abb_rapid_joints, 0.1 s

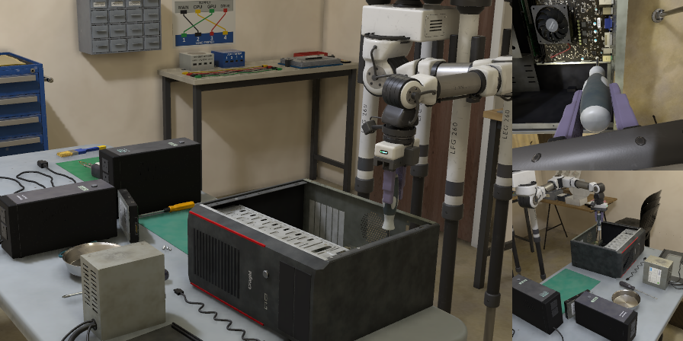R joints -97 97 89 109 82 87 69, 592 312 231, 1 -2 -100, -99 -16 -1, 31. Torso joints 675. Base. Camera 1837 1256 731, -64 -71 -28, -75 67 1
MoveAbsJ [-97.2,97.2,89.3,109.4,82.0,87.4,68.6], vmax, fine, tool0;
g_MoveTo 30.9;
Set_torso [675.2];
Set_base [0.0,0.0,0.0];

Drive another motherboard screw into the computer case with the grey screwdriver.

MoveAbsJ [-96.5,95.9,89.0,109.1,83.4,88.5,100.2], vmax, fine, tool0;
g_MoveTo 21.6;
Set_base [0.0,-0.1,0.0];
